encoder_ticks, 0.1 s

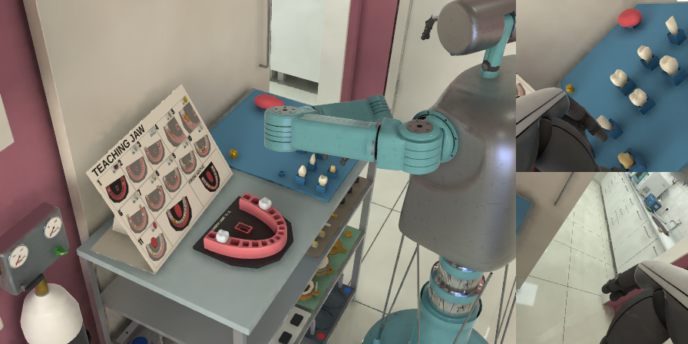R joints 68 74 -28 137 73 -104 61, 400 -330 272, 0 0 -100, 98 -20 0, 96, tips 15 -12 123, 21 106 124, 4 106 125. L joints 91 30 -104 136 44 -104 124, 387 117 76, 0 0 -100, -95 -33 0, 23, tips 15 -21 125, 15 -73 126, 6 -44 74. Torso joints 304. Base. Camera -495 1203 1133, 58 -52 -63, -67 -75 1
2818,2889,1727,3601,2880,868,2742,96,15,-12,123,21,106,124,4,106,125,3085,2392,869,3591,2550,864,3462,23,15,-21,125,15,-73,126,6,-44,74,304,0,0,2048

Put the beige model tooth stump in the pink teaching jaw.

2818,2889,1727,3601,2880,868,2742,96,15,-12,123,21,106,124,4,106,125,3084,2393,867,3591,2546,865,3461,19,15,-24,125,15,-68,126,7,-44,74,304,0,0,2048
